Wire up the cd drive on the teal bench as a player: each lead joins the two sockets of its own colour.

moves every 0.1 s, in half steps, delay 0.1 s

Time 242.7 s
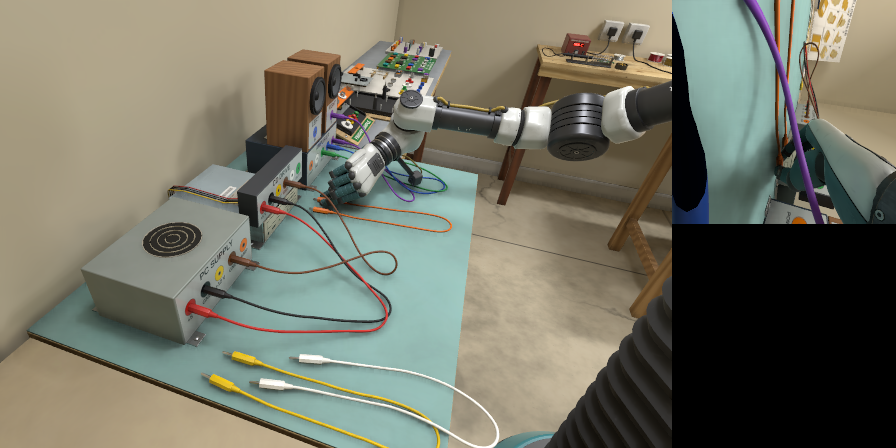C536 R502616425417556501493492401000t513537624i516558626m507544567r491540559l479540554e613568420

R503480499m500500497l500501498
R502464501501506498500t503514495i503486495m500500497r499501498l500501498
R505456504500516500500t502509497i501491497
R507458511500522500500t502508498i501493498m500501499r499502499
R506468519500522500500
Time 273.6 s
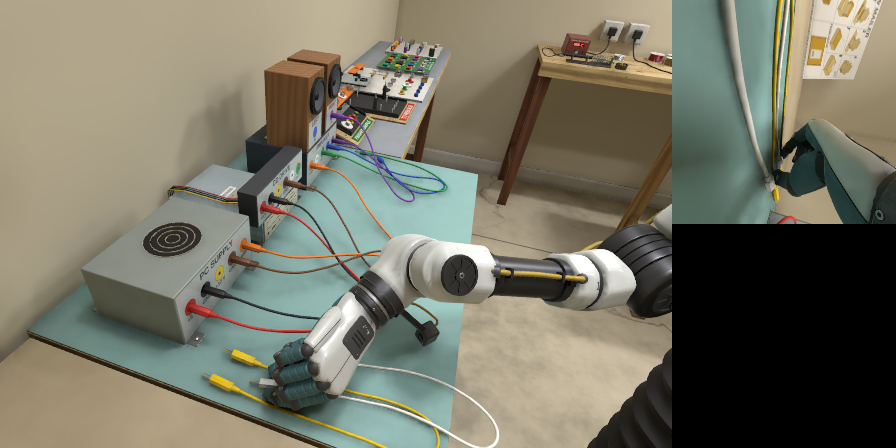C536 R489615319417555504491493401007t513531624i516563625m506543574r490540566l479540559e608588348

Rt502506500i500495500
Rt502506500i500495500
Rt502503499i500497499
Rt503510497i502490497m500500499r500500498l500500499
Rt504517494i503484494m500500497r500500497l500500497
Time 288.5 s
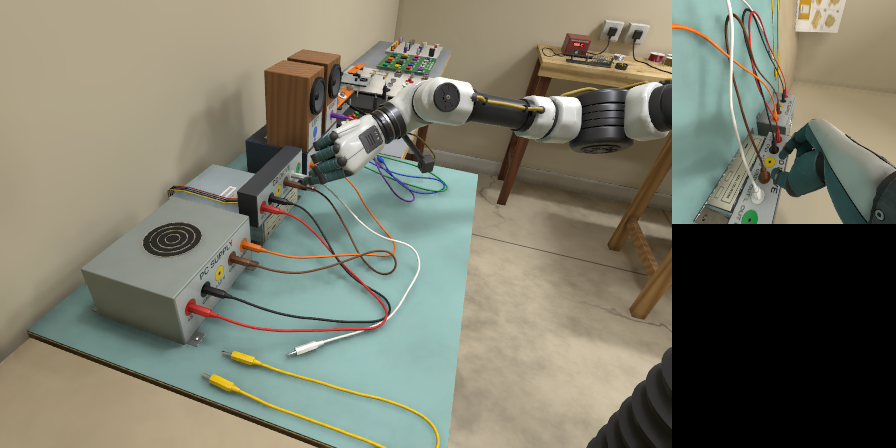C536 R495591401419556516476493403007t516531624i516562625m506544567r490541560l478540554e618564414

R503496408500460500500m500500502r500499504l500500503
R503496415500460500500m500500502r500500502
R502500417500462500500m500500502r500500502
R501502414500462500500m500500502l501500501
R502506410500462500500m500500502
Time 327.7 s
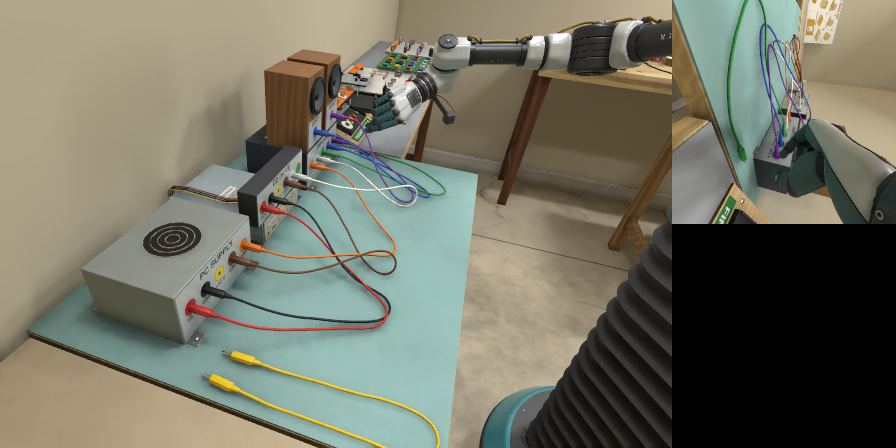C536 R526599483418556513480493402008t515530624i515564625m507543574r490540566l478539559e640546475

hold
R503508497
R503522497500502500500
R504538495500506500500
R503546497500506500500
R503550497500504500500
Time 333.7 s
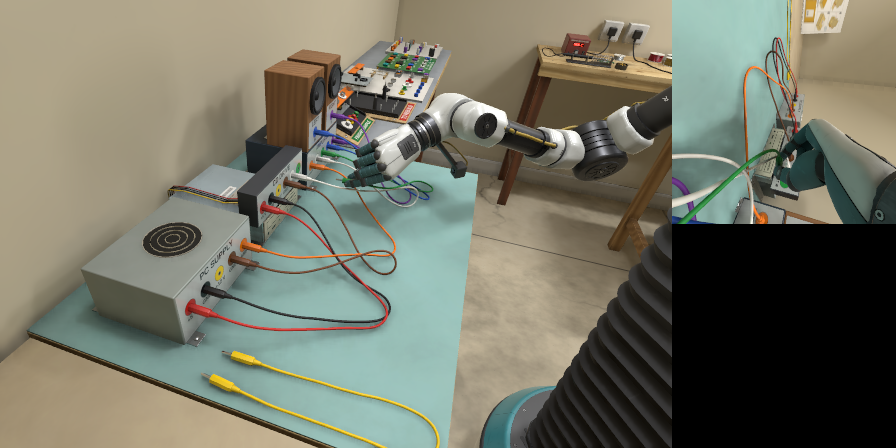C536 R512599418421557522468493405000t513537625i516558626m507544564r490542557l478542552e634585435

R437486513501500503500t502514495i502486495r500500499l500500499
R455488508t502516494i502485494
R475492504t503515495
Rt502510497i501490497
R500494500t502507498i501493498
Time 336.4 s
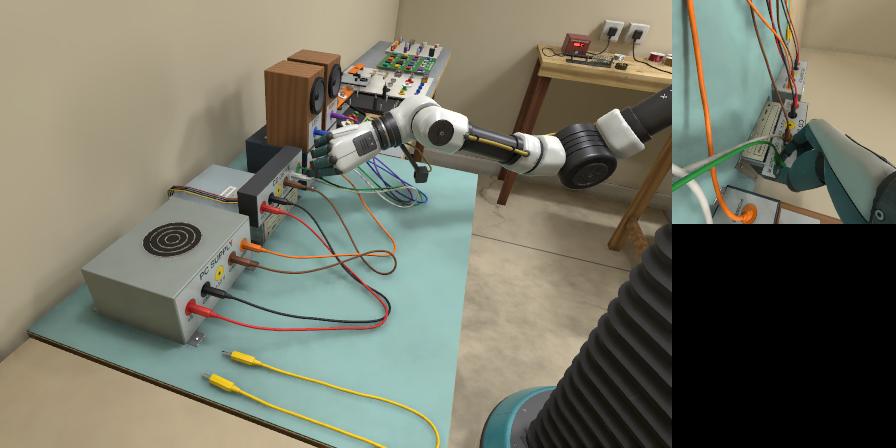C536 R494598422424553538451493413000t516538624i516557625m507545563r490543556l478542551e620582421

R504494501t499520492i504481492
R511494497t499519493i503482493
R511496497t500517494i500483493
Rt507509497i498489495r499501499
Rt509505499i500493498
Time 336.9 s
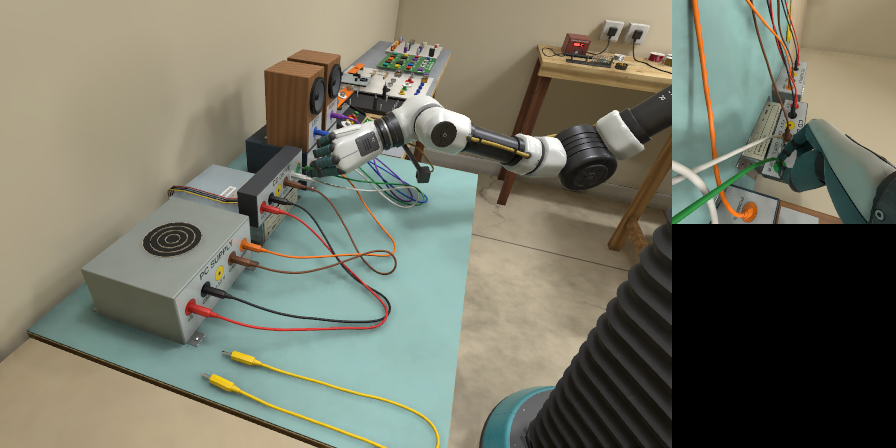C536 R495598422424552538451493413000t507539623i516557625m507545563r490543556l478542551e621583421

Rt509506499
Ri501494498r500500501
Rt502508498m500499501
hold
Rt500510497i501492497l501500501
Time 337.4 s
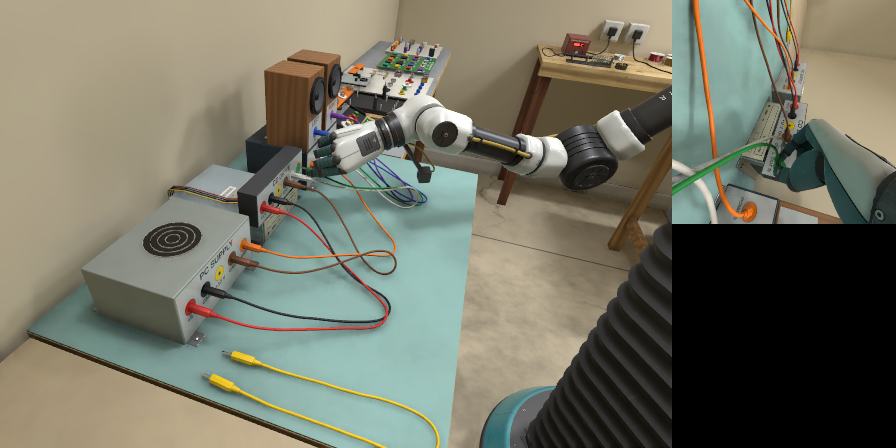C536 R496597422424552538451493413000t515537624i516558626m507545563r490543557l478542551e621583422

R501496498499498497500t501511496i501490496
R499494497496494492500m499501499r500500499
R499494497495492490500l500500499
R499494497494494492500i502490497
R498494499497496495500
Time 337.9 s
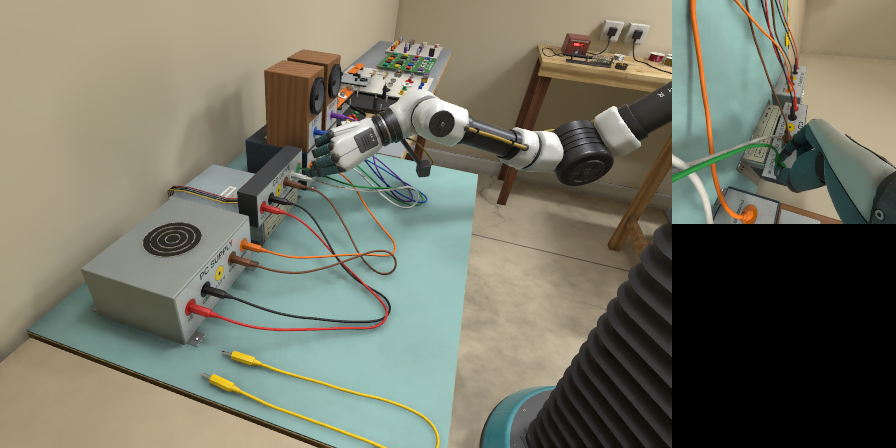C536 R495597421425557534455493411000t514537624i516558625m506545563r490543556l478542551e619582423

R496494501
R493496502
R494496500
hold
Rt502513496i501487496
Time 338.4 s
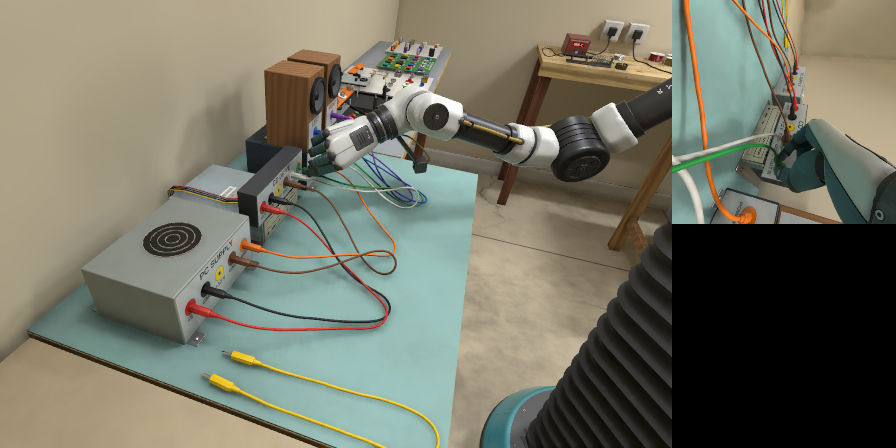C536 R494597421426559532456493411000t514537624i517558625m506545563r490543556l478542551e617580423

R499496502t502516494i502485494
Rt502518494i502483493
Rt503522491i503479490
R499494502t504525489i504477489
R499492504
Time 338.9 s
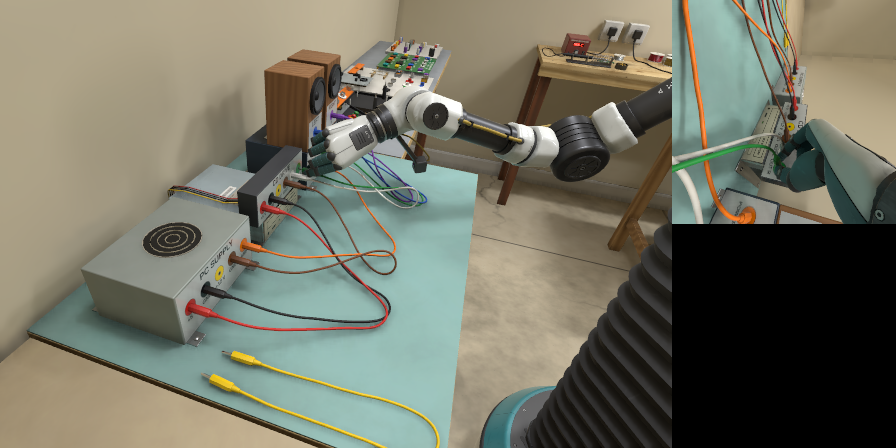C536 R493597422426559532456493411000t513538624i520556625m506545563r490543556l478542551e617580423

R499494502
R497494503500498500500t506524490
R496496505500486500500
R496496507500474500500
R497496503499478502500
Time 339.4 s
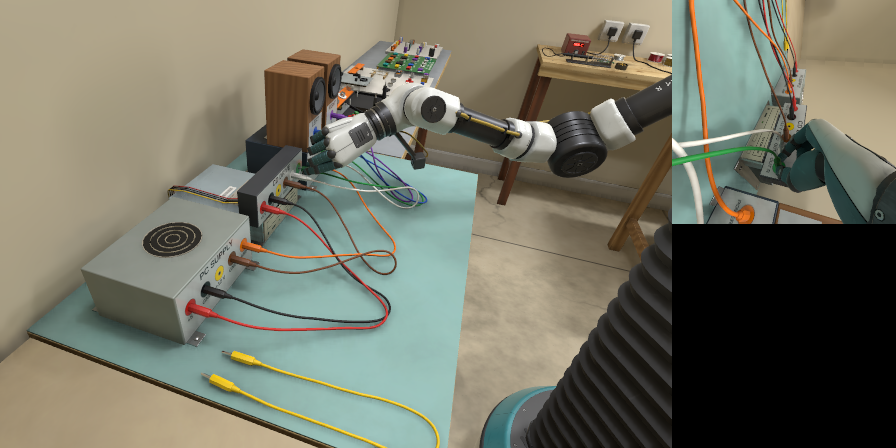C536 R493597422424559528461493408000t512538624i517556625m506545563r490543556l478542551e616578425

R496494499499490502500
R496494499
R496492501
R497496503
R499498504
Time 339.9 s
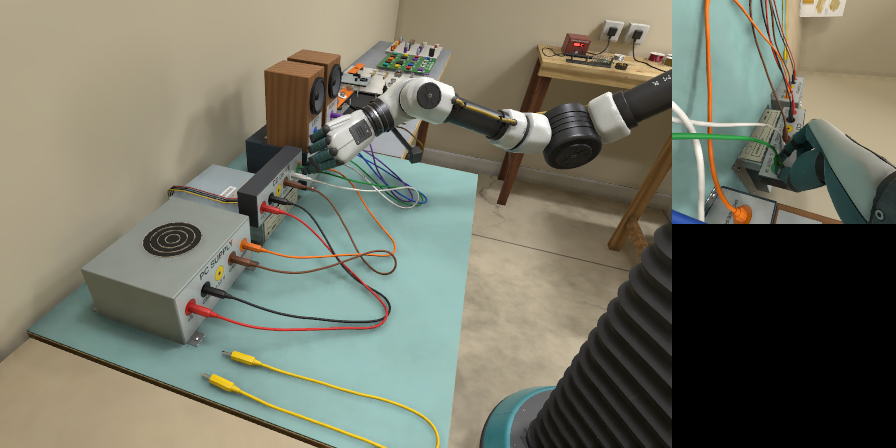C536 R493596423422559522468493406000t514539624i517556625m506545563r490543556l478542551e615576428

R497500501
R496502501
R494500500
R494496500
Rt505524490
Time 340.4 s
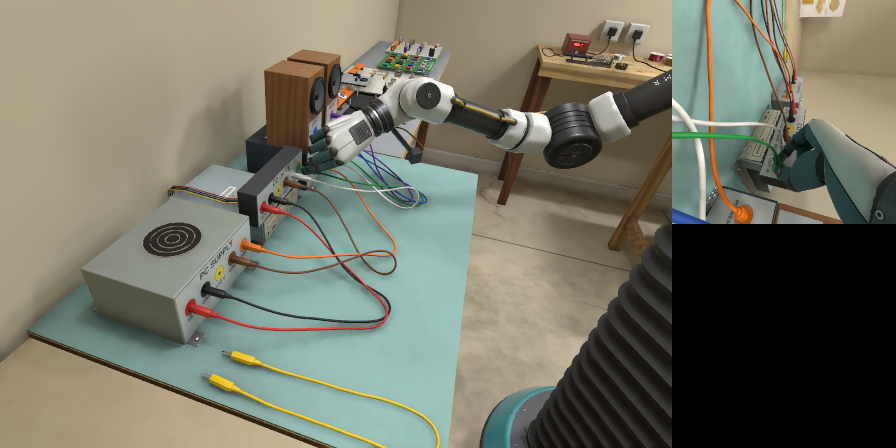C536 R493597423422559522468492406000t514539624i517556625m506545563r490543556l478542551e615576428

hold
hold
R498498499t503518493i502483493
R500498500t501506498i501494498
R500498500t500499500i501501500
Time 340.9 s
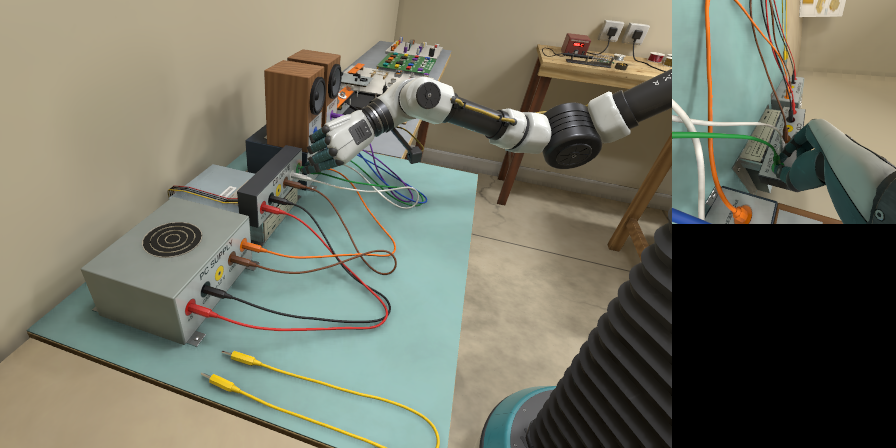C536 R493597423422559522468493406000t514538624i516556625m506545563r490543556l478542551e615576428

Rt500497500i501503500
Rt500495500i500504500
R503498499t500493500i499505500m500498504r500498503l500499504
R508498494501500503500i498505500m500499504r500497504l500499503
R513500492503500505500i499502500m500499507r500500505l501498505
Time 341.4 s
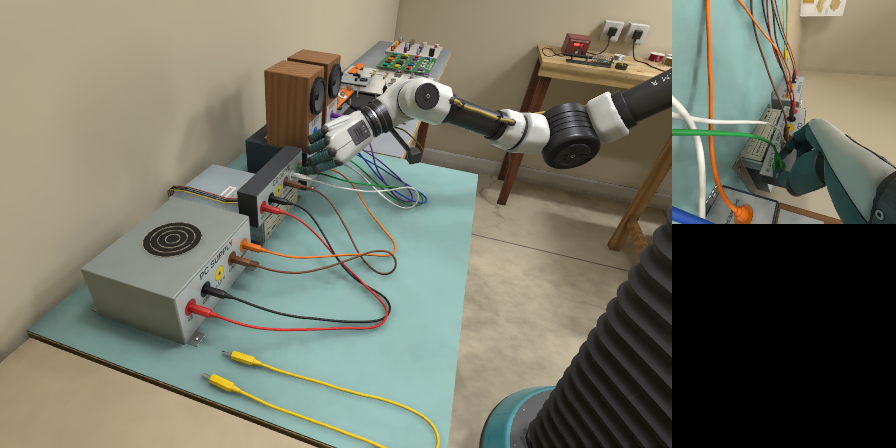C536 R492597423422559522468493406007t514532624i516562625m506544565r490542558l478541553e615576428

R513500492503500505500i499500500m500500504r500500503l500500503
R511500493501500504500t501500500l500500503
R508500494m500500502r500500502
Rm500500502r500500502l501500502
Rm500500502r500500502
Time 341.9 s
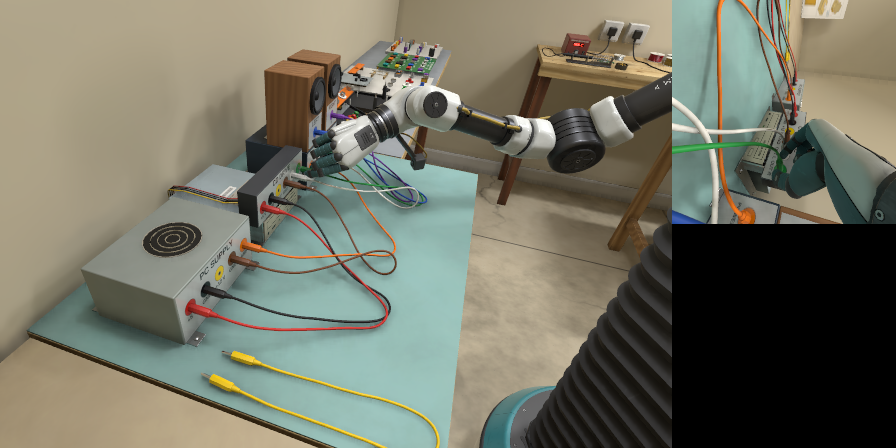C536 R495598422420556522468492405008t515530624i515563625m506543570r490541563l478540557e618578429

Rm500500502r500500502
Ri500501501m500500502l500499501
Rm500500502
Rm500500502r500499501
hold
Rt500504500i500494500
hold
R503496499i501493499
Rt500503500i501493499
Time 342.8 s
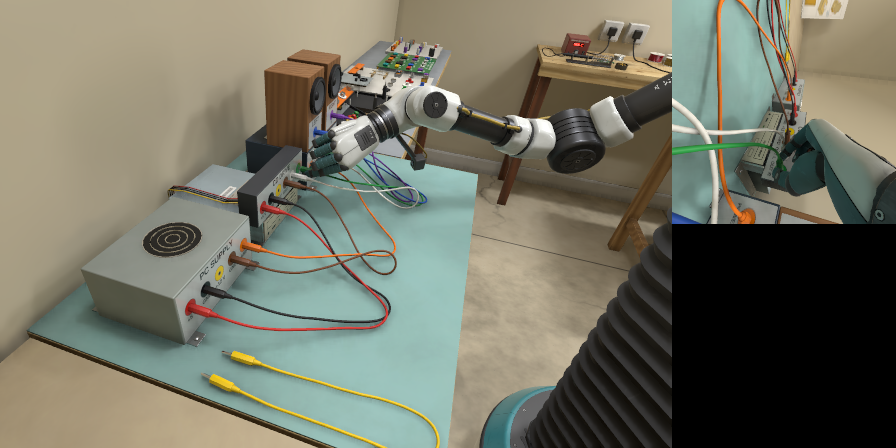C536 R494598422420556522468492405003t515533624i516558626m506543574r490540566l478539559e618578429

Rt500504499i501493498l501500500
Rt501516494i503483493m500500497r500500498l501500498
Rt503527489i505473487r500500497
Rt504529487i506471485m500500497r500500497l501500497
Rt504529487m500500497r500500497
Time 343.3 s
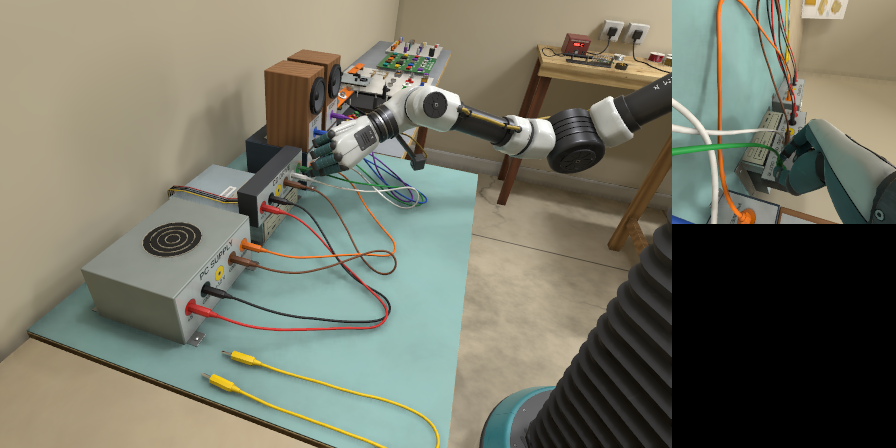C536 R494598422420556522468492405000t515535624i516555625m506543572r490540563l479539557e618578429

Ri506471484m500500497r500500497l501501498
Rm500500497r500500497l500500498
Rm500500497r500500497l500500498
hold
R497494501m500500497r500501498l500501498
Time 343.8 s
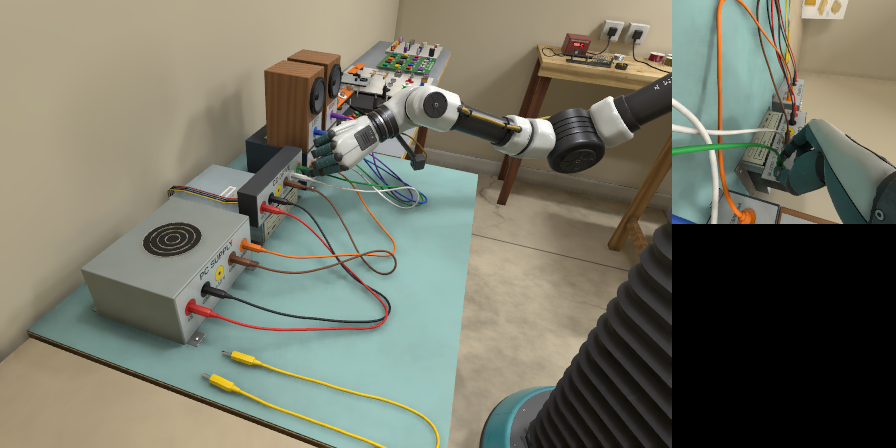C536 R494598422420556522468492405000t514535623i516555625m506544567r490540559l479539554e618578429

R493494502
R488492504i506471485m500500497r500501498l500501498
R484492505
R486494504
R487494502m500501499r499502499l500501499
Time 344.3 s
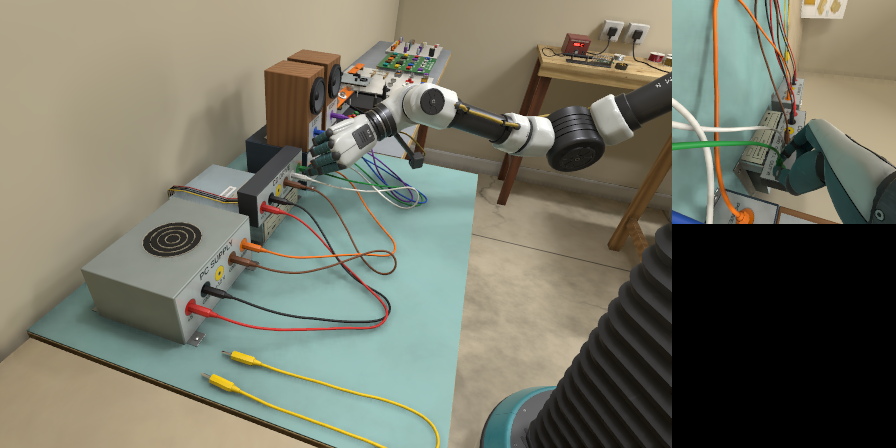C536 R493598422421557522469492405000t516535623i516555625m506544564r490541557l478541551e616577428

R489492503
R490490505
R491494509
R491498509
R492498506
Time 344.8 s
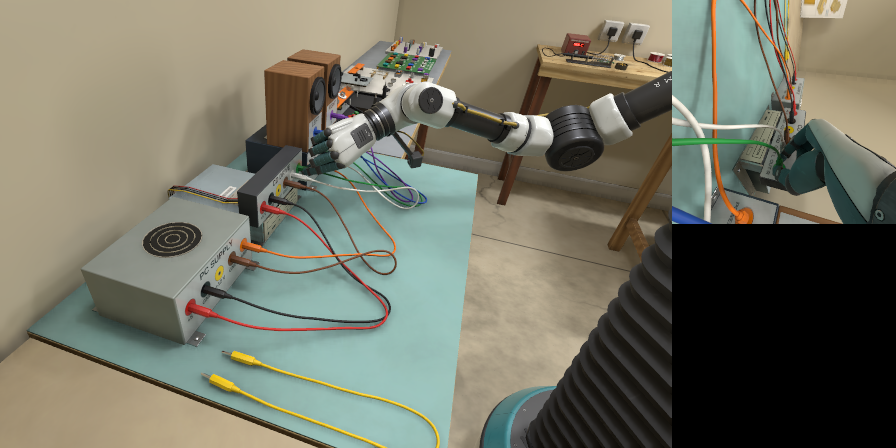C536 R493598422421557522469492405000t516536623i516555626m507545563r490543556l478542551e616577428

R495498503
R493496502
R493494502
hold
hold
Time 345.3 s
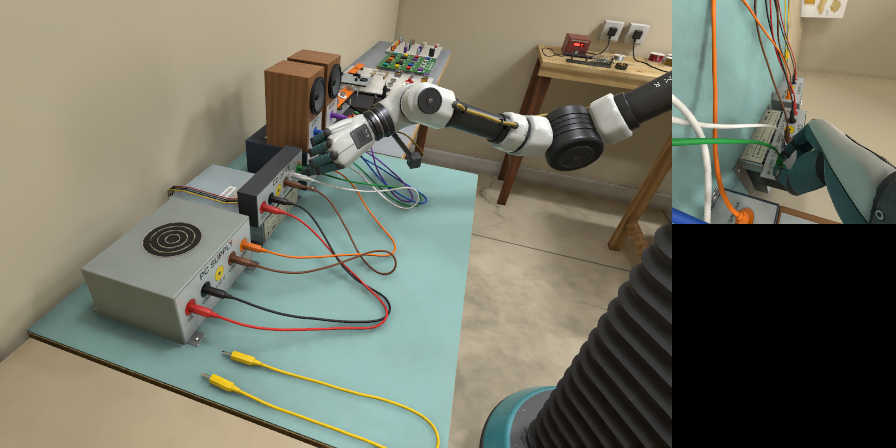C536 R493598422420557522469492405000t516536623i516555626m507545563r490543556l478542551e616577428

R497496501t502521492i504477490
R502494501t500507498i501492497
R507484498t500499500i500501500
R515472492t500497500i499503500
R523462476t500495500i499504500
R528464461i499506499m500499505r500500503l500499504
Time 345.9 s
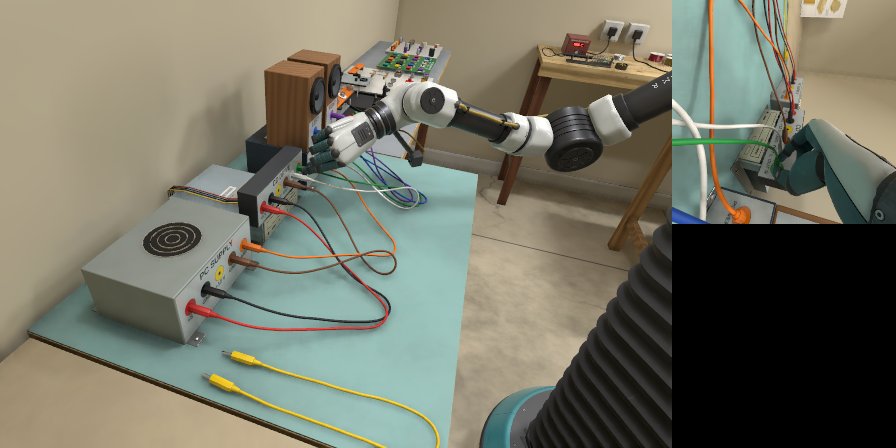C536 R493595422420556522468493405002t516534623i516557626m507545563r490543556l478542551e617578429

R520476454t500498501m500499504r500499504l500499503
R509490459i500503500m500499507r500498507l501498505
R503498473m500500505r500499504l501499502
R501496490m500500505r500501503l501498503
Rr500500502l501499503
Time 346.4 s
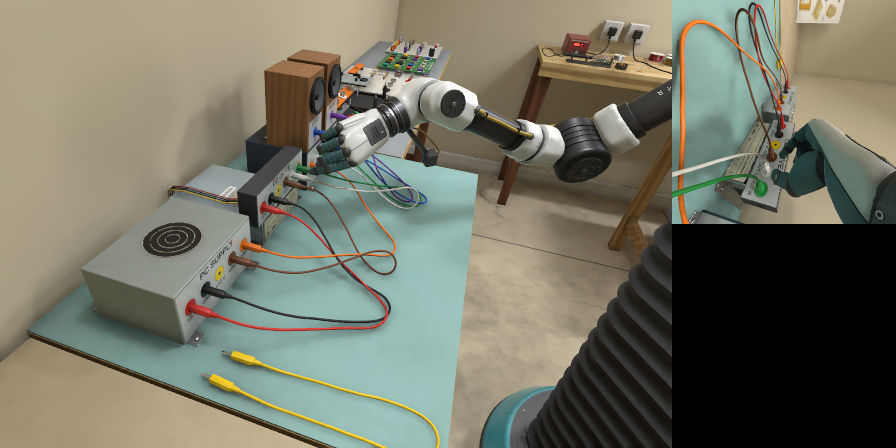C536 R497591413420556522468493405008t516530624i515564625m507543570r490541562l478540556e619581424

Rm500500502r500500502
Rm500500502 B500501500
Rr500499501l500500501 B504506500
Rr500499501 B511517500
B519529500
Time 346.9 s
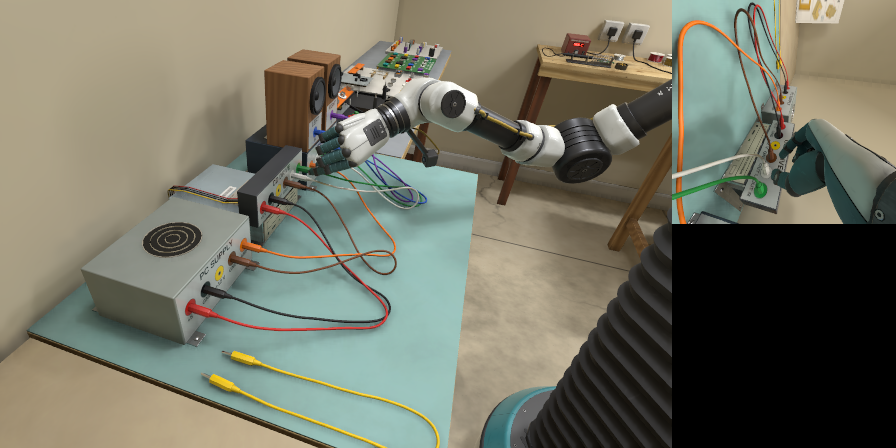C536 R497591413420556522468492405008t516530625i516564626m507543574r490541565l479539559e619581423

Rr500500501 B525540499
B530548499
B533552500
B533553500
B531550499
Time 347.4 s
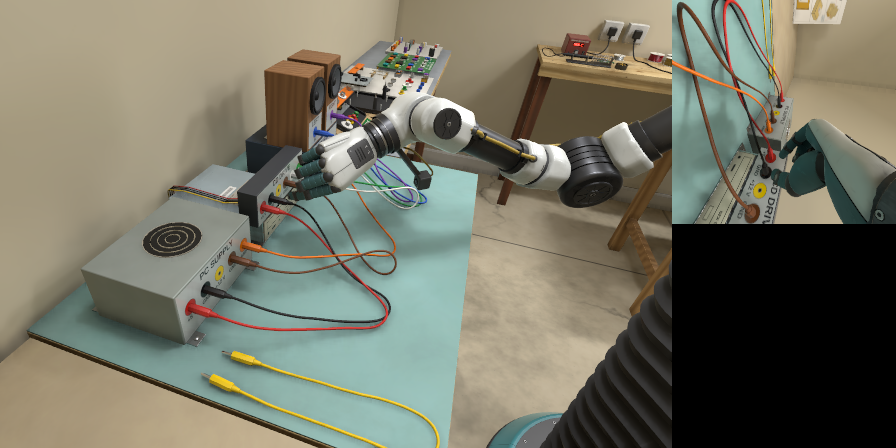C536 R489591388420556522468493405008t516530625i516564626m507543574r490540566l479538559e611581399

B527543499
B523535500
B515524500
B508512500
hold
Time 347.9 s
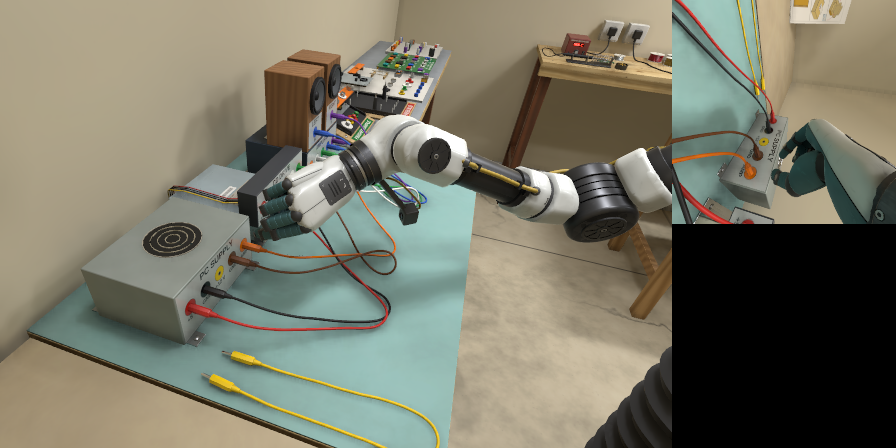C536 R480591365420556523468493406008t516530625i516564626m507543574r490540566l479538559e603581377

hold
hold
hold
R499496489502500501500
hold
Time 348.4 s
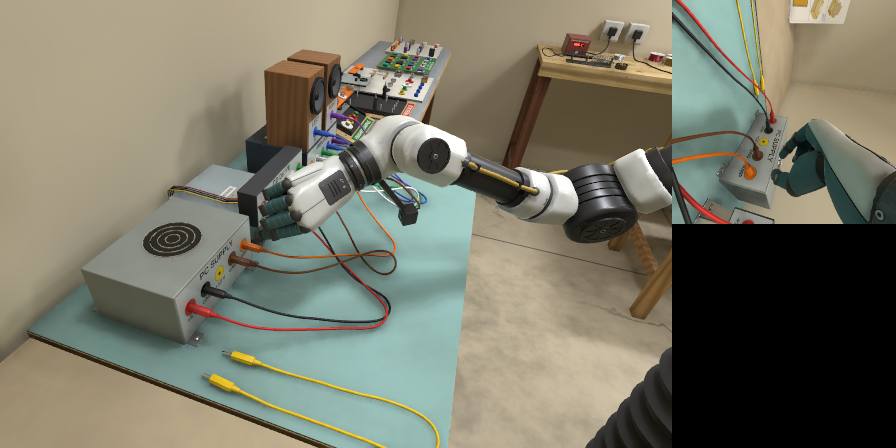C536 R480591365420556522468492406008t516530625i516564626m507543574r490540566l479538559e602581376

hold
hold
hold
hold
R501498485
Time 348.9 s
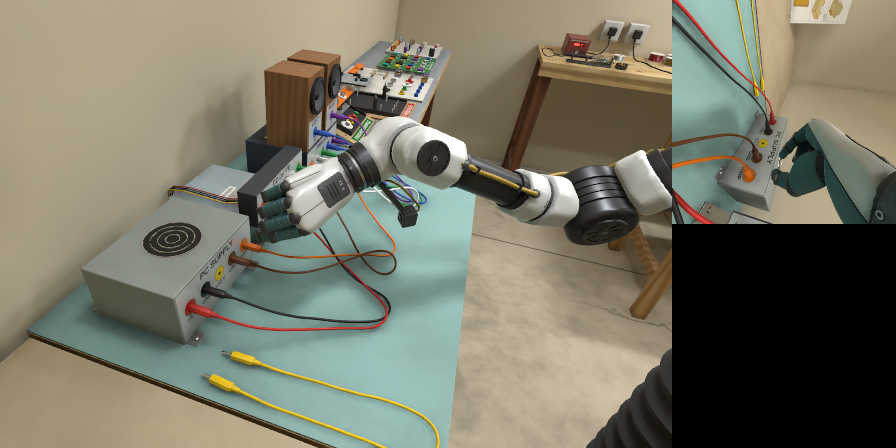C536 R480591365420556523468493406008t516530625i516564626m507543574r490540566l479538559e602581375

R499500470500498500500
R499504453500496500500
R499506439500494500500
R496510423500494500500
R495510412500492500500
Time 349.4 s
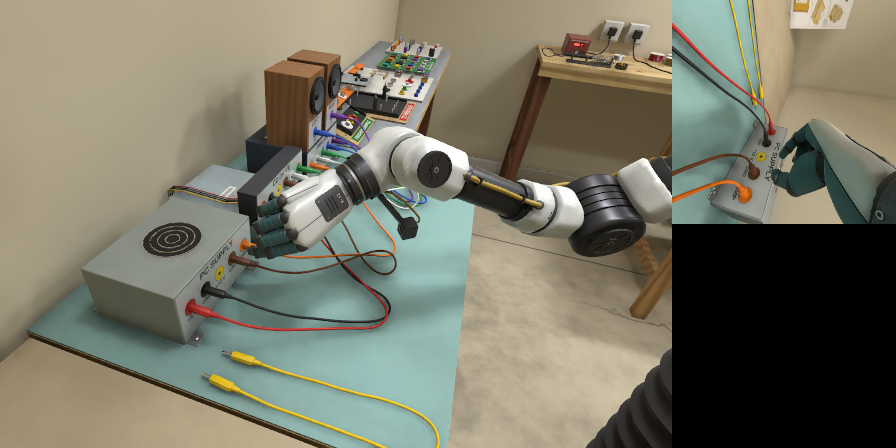C536 R480593356420556521470493405008t516530625i516564626m507543574r490540566l479538559e601582369

R495512406502490501500
R497512408502492501500
R496510417
R496508429500498500500
R498504449
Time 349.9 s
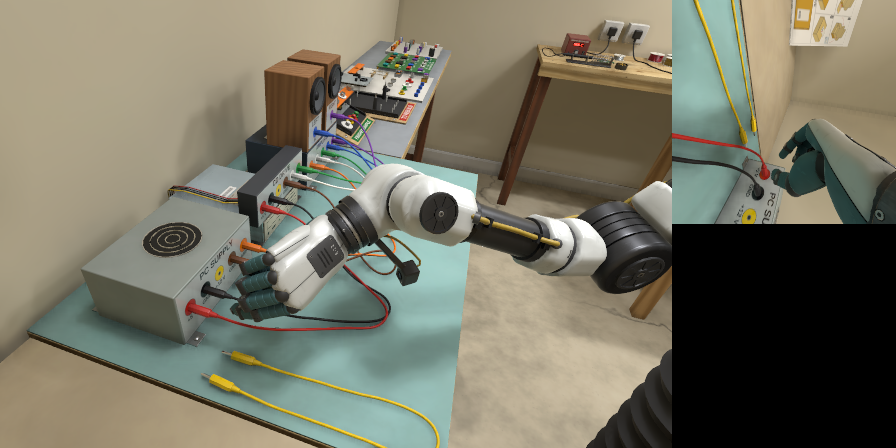C536 R478597333419556516476493403008t516530625i516564626m507543574r490540566l479538559e599583351

R500502462
R503500480
R503498492
hold
hold
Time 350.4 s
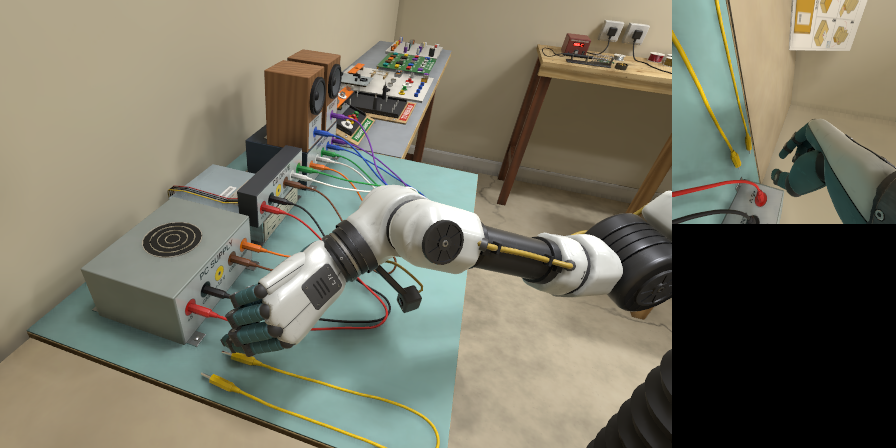C536 R478598325419556516477493403008t516530625i516564626m507543574r490540566l479538559e599582345

hold
R500506500
R498518499500502500500
R498534499498506499500
R500544500497510501500
R504548501
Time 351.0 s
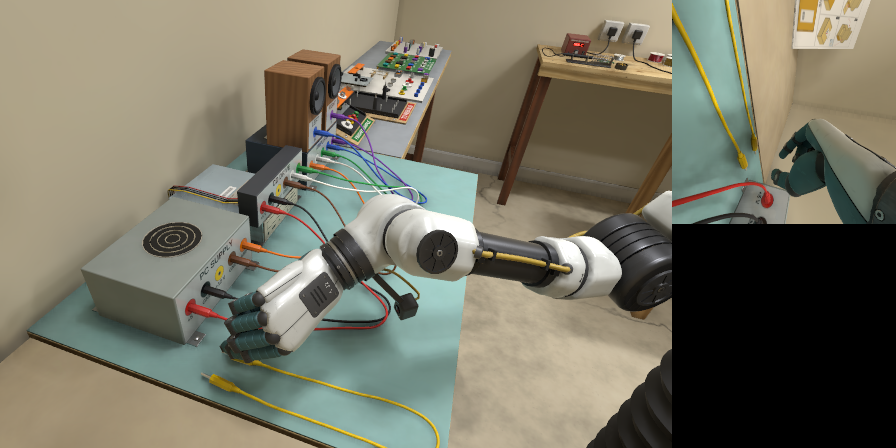C536 R477602325419556517475493403008t516530625i516564626m507543574r490540566l479538559e599582344

R505544504500504500500
R506532508
R507524511
R506518508
R504516501
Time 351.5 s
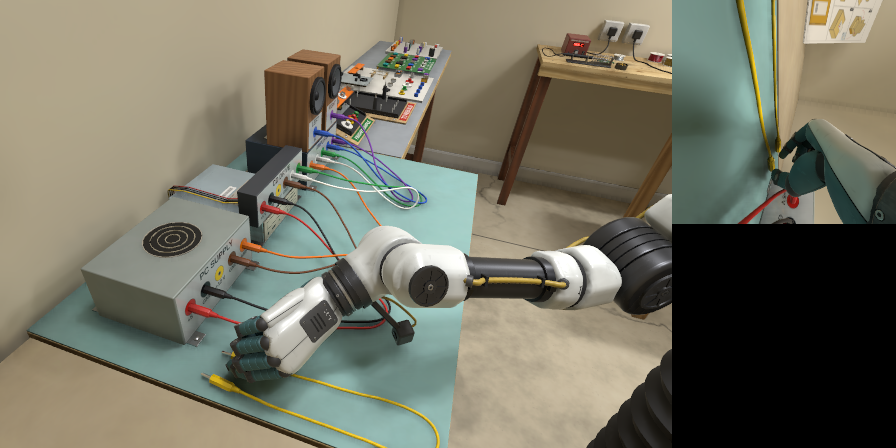C536 R478613327420556520471492405008t516530625i516564626m507543574r490540566l479538559e601584345

R503508499
hold
hold
hold
Rt502505500i500495500
hold
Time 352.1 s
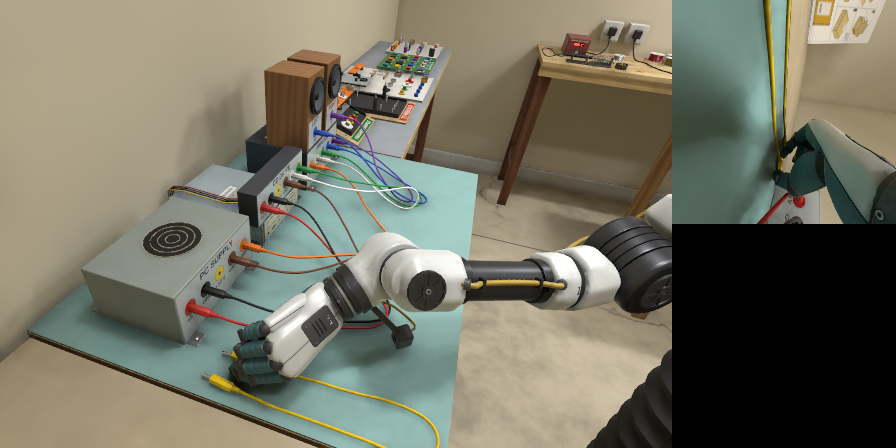C536 R478615328419556520471492405008t513531624i516563626m507543574r490540566l479538559e601584345

R503500499500500500500t502506500i501494500
Rt502506500i501494500
Rt502506500i501494500
Rt502506498i501494498
Rt503512496i502488495m500500497r500500498l500501498
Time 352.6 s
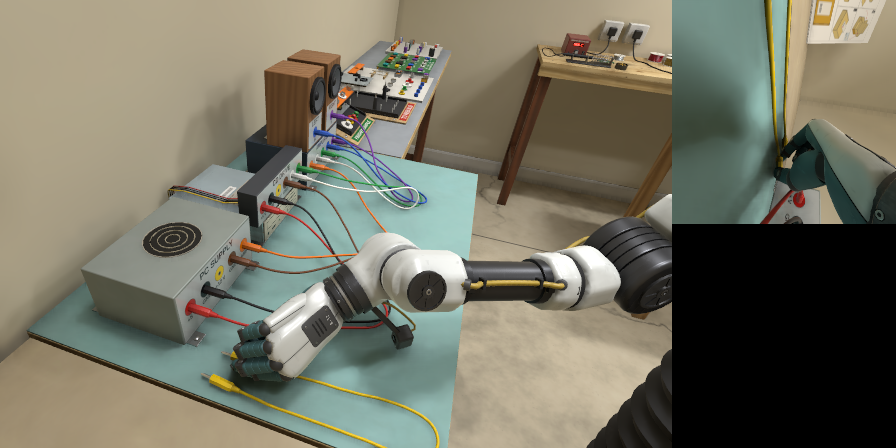C536 R478615328419556520471492405000t513535625i516558627m507543574r490540566l479538559e601584345

Rt504517494i503483493r500500497l501500497
Rt503517494m500500497r500500497l501501497
Rm500500497r500500497l501501497
Rm500500497r500500497
Rm500500497r500500497l500500498
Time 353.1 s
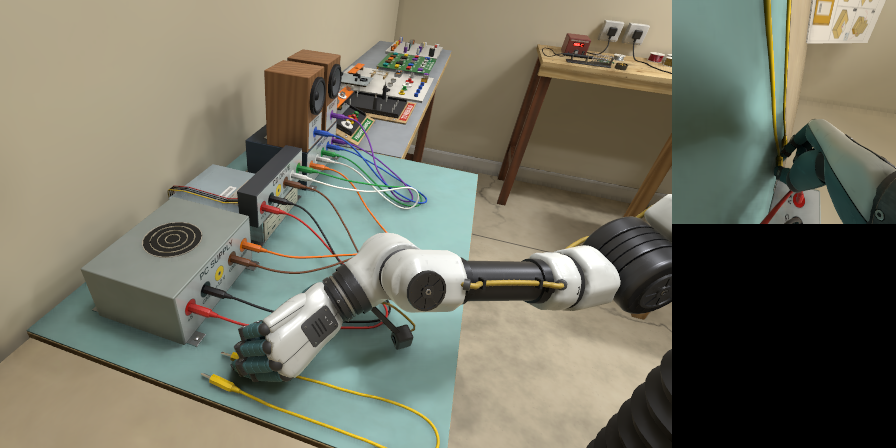C536 R478615327419556520471492405000t513537624i517557626m507543570r490541562l479540555e601584345

Rm500500497r500500497l500500498
hold
R503492499m500500497r500501497l500501498
R503476499
R501450503t503513495i502485494m500500497
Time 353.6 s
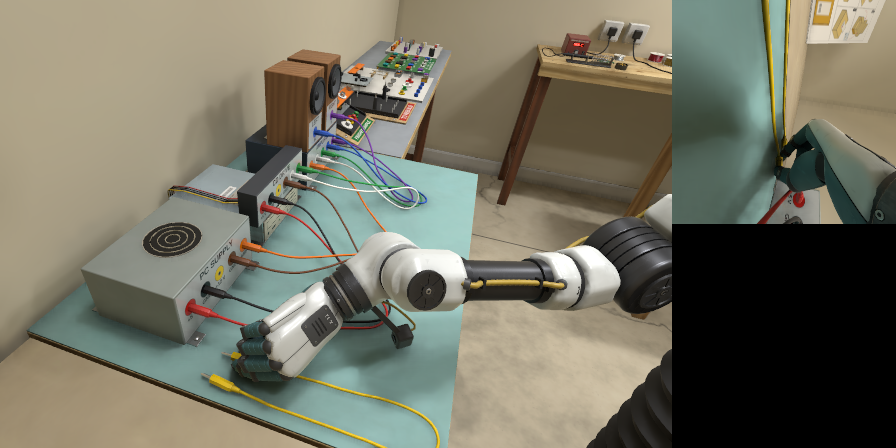C536 R478615328419556520471492405000t513537624i517557626m507544565r490541558l479540552e601584345

R502426507t503509497i501490496m500501498r500501499l500501499
R501422528500502500500t502508498i500491497
R500434557500504500500m500501500l500501500
R499458580500504500500
R497482592m500500501
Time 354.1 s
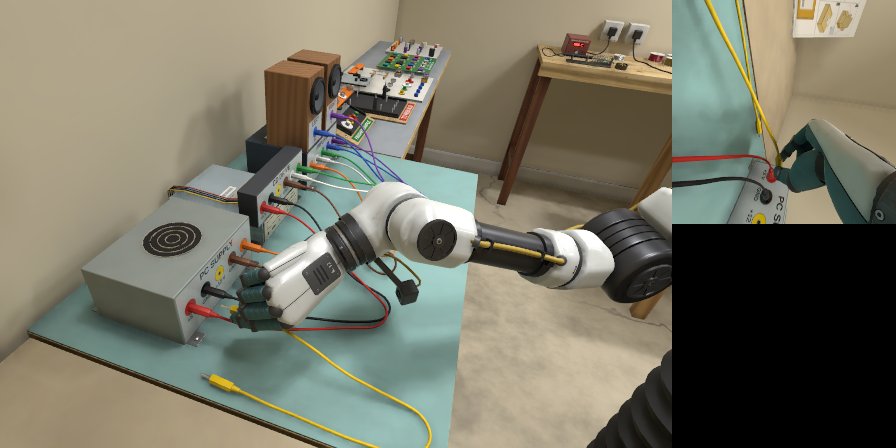C536 R477599336420556521470492405000t514536625i516557626m507545563r490542557l478542551e600583349

R497504579500502500500
R498518556
R496524530
R489522515
R485512506
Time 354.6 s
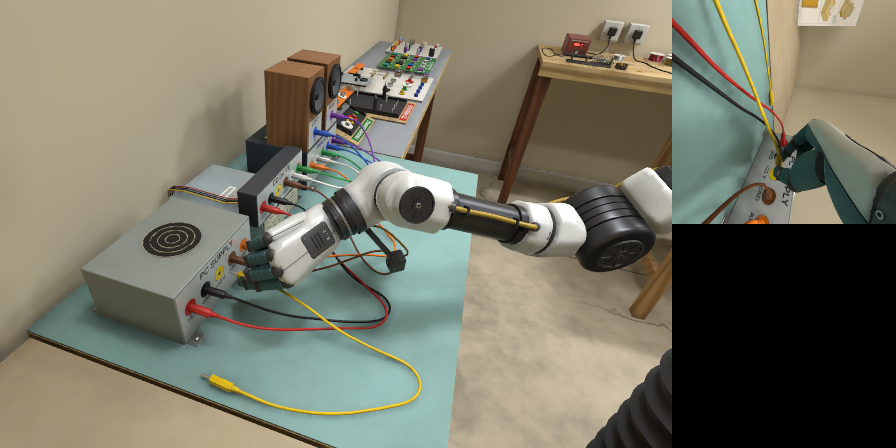C536 R476603352420556522469492405000t514536625i516557626m507545564r490542557l478542551e600582362

hold
R498498499
hold
hold
hold
R501494498501498496500
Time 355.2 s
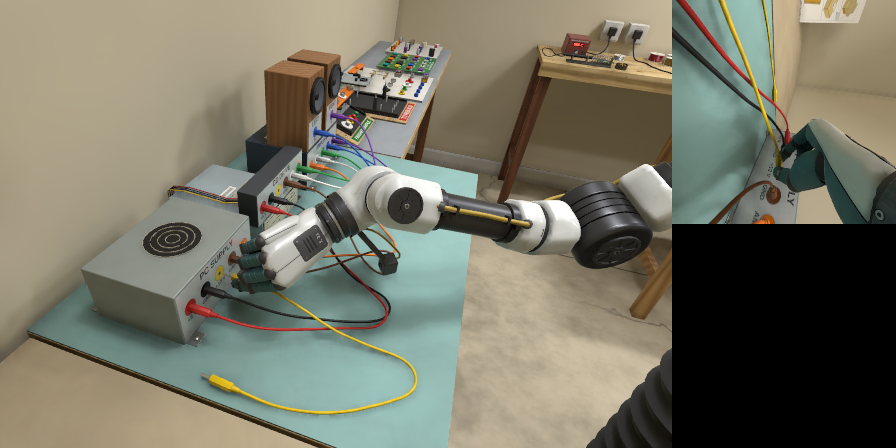C536 R474604352420556522468492405000t514536625i516557626m507545564r490542557l478542551e598581362

R498494499500496494500
R496494501499496496500
R495498503
R495496503
R495494503
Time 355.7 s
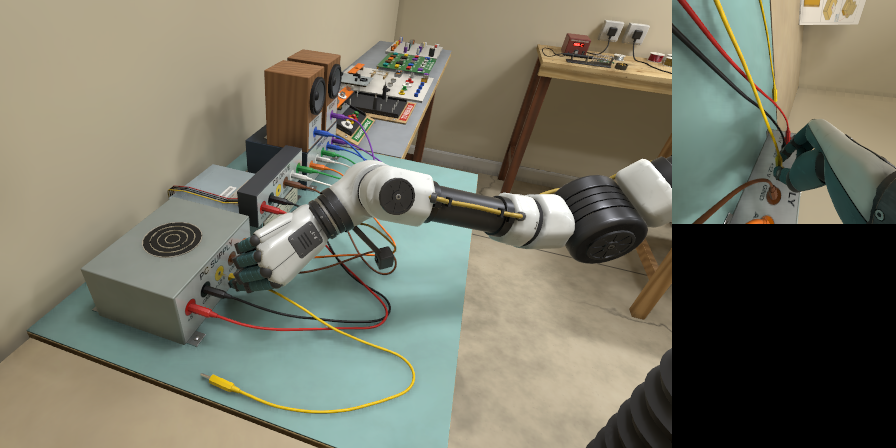C536 R472604353421559520470493405000t514536625i516557626m507545564r490542557l478542551e595579363

hold
hold
hold
R501496498t502510497i502490497
R498496499t502511497m500500499r500501500
R496494501
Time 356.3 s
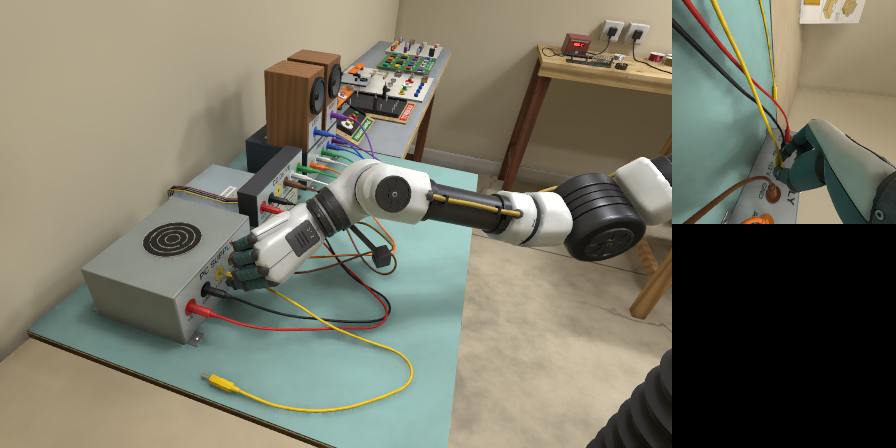C536 R471604353421559520470493405000t514536625i516557626m507545564r490542557l478542551e594578363

R496494501
Ri501488496r499500499
Rt501513496i502486495
Rt501515495i502484494
Rt501518494i503483493
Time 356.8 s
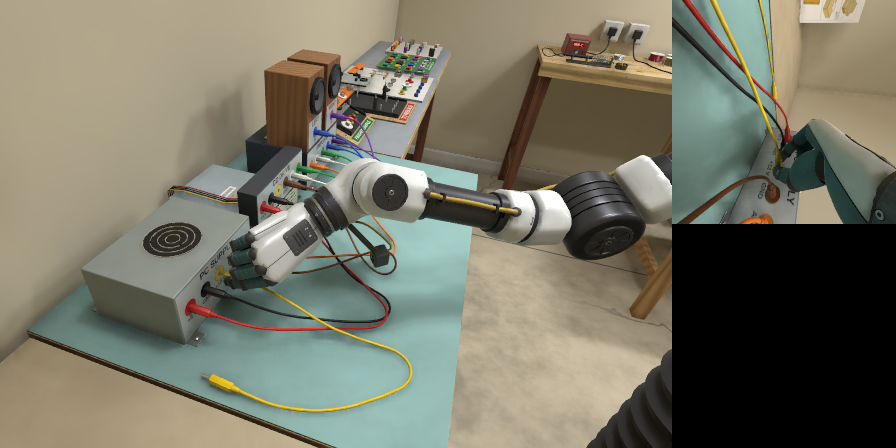C536 R471604353422559520470493405000t515536625i516557626m507545563r490543556l478542551e593577362

Rt502520492i504480491
R497496501t502521492i504479491
hold
R495496503
hold
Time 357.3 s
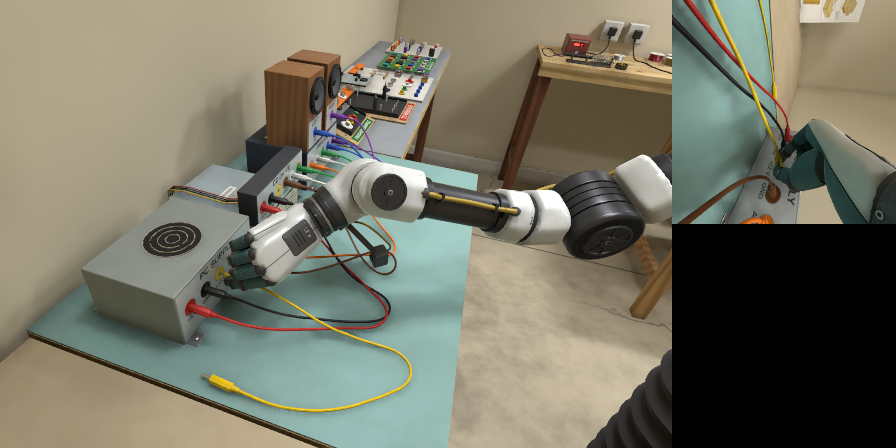C536 R471604353422559520470493405000t515536625i516556626m507545563r489543556l478542551e593577362

R492494504
R492496504
R491496503
R491494503
hold
